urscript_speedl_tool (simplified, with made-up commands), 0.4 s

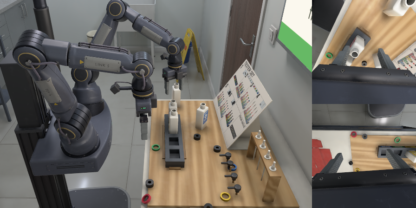R -44 597 808, 0 100 0, -9 0 100, 110. L 87 709 1250, 0 100 1, 86 0 51, 70. Base. Camera 907, 0 53 85, 100 0 0

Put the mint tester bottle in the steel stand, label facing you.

right: speedl(in_tool([0.000, 0.001, 0.000, 0.00, 0.00, 0.00]), a=5)
right: rq_move(0)
left: speedl(in_tool([0.134, 0.121, 0.028, 0.01, 0.00, -1.36]), a=5)
left: rq_move(92)
set_base([0.000, 0.000, 0.000])
